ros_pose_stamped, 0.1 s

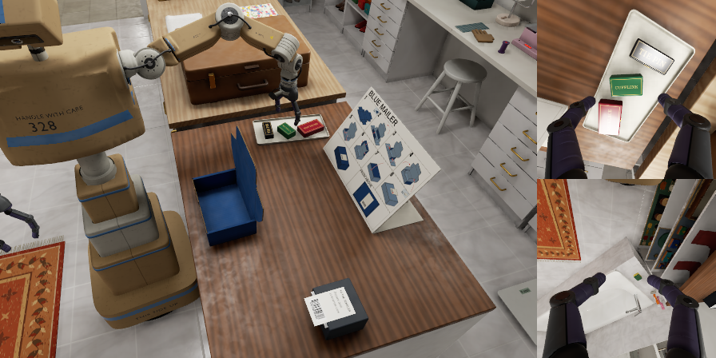R 372 -185 1016, 34 20 -92, -4 98 20, 61, tips 0 -39 146, 0 39 146. L 95 742 959, 0 -1 -100, -96 -27 0, 92, tips 0 55 146, 0 -54 147. Base. Camera 1122 221 1865, -61 26 -75, 39 92 1
right_pose: {position: {x: 0.3720, y: -0.1850, z: 1.0160}, orientation: {x: -0.001, y: 0.980, z: 0.100, w: 0.172}}
right_gripper: {position: 0.0608}
right_thumb: {thumb_x: 0.0000, thumb_y: -0.0388, thumb_z: 0.1461}
right_index: {index_x: 0.0000, index_y: 0.0386, index_z: 0.1463}
left_pose: {position: {x: 0.0954, y: 0.7415, z: 0.9586}, orientation: {x: 0.797, y: -0.604, z: 0.002, w: 0.002}}
left_gripper: {position: 0.0923}
left_thumb: {thumb_x: 0.0000, thumb_y: 0.0548, thumb_z: 0.1463}
left_index: {index_x: 0.0000, index_y: -0.0541, index_z: 0.1465}
base: {forward: 0.0000, left: 0.0000, turn_left: 0.000}

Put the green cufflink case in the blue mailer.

right_pose: {position: {x: 0.3720, y: -0.1843, z: 1.0161}, orientation: {x: -0.001, y: 0.980, z: 0.100, w: 0.172}}
right_gripper: {position: 0.0609}
right_thumb: {thumb_x: 0.0000, thumb_y: -0.0386, thumb_z: 0.1461}
right_index: {index_x: 0.0000, index_y: 0.0387, index_z: 0.1462}
left_pose: {position: {x: 0.0933, y: 0.7436, z: 0.9264}, orientation: {x: 0.796, y: -0.606, z: 0.001, w: 0.000}}
left_gripper: {position: 0.0904}
left_thumb: {thumb_x: 0.0000, thumb_y: 0.0523, thumb_z: 0.1463}
left_index: {index_x: 0.0000, index_y: -0.0516, index_z: 0.1465}
base: {forward: 0.0000, left: 0.0001, turn_left: 0.000}
